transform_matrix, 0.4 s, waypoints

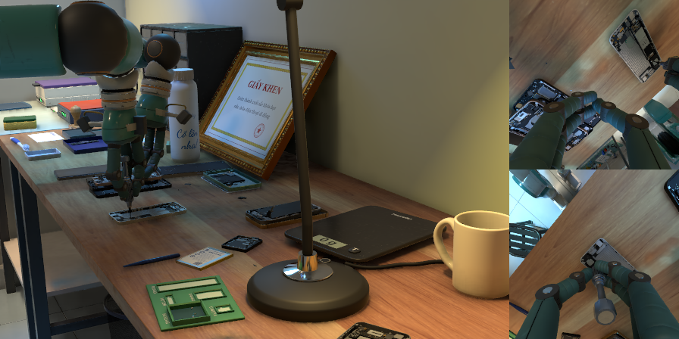R 492 -86 57, 1 0 -100, 67 74 0, 3, tips 0 -9 145, 12 9 146, -12 13 145. L 562 49 56, -29 -12 -95, -70 -65 29, 0, tips 0 6 145, 12 -4 146, -12 -3 146. Base. Camera 172 -1256 391, 43 87 -25, 90 -45 -2
right matrix: -0.744 0.668 0.006 0.492 0.668 0.744 -0.003 -0.086 -0.006 0.001 -1.000 0.057; gripper: 0.003; thumb: 0.000 -0.009 0.145; index: 0.012 0.009 0.146; middle: -0.012 0.013 0.145
left matrix: 0.656 -0.699 -0.286 0.562 -0.747 -0.654 -0.116 0.049 -0.106 0.290 -0.951 0.056; gripper: 0.000; thumb: 0.000 0.006 0.145; index: 0.012 -0.004 0.146; middle: -0.012 -0.003 0.146
base: 0.000 0.000 0.000

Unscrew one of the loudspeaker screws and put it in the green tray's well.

right matrix: -0.999 0.036 0.005 0.493 0.036 0.999 -0.006 -0.089 -0.005 -0.006 -1.000 0.055; gripper: 0.000; thumb: 0.000 0.011 0.134; index: 0.012 -0.002 0.141; middle: -0.012 -0.009 0.135
left thumb: 0.000 0.004 0.144; index: 0.012 -0.002 0.145; middle: -0.012 -0.002 0.146
